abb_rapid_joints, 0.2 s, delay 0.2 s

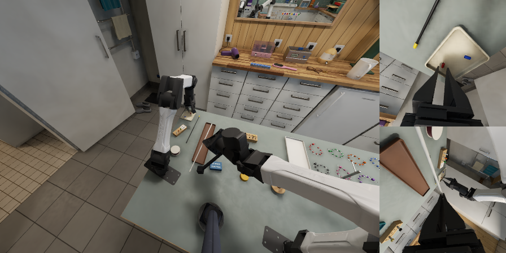R joints 71 3 121 -6 105 61, 228 153 151, 53 72 -44, -27 64 72, 2. L joints -13 39 73 55 92 22, 499 389 23, 20 8 -98, -57 82 -5, 18. Camera -93 40 643, 56 34 -75, 51 -86 0
T_ROB_R: MoveAbsJ [70.6,3.0,120.5,-6.3,105.2,61.1], vmax, fine, tool0;
T_ROB_R: g_MoveTo 2.5;
T_ROB_L: MoveAbsJ [-12.9,39.2,73.3,55.4,91.8,22.1], vmax, fine, tool0;
T_ROB_L: g_MoveTo 17.9;

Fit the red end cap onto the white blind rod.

T_ROB_R: g_MoveTo 0.0;
T_ROB_L: MoveAbsJ [-12.9,39.6,73.3,55.4,91.9,23.0], vmax, fine, tool0;
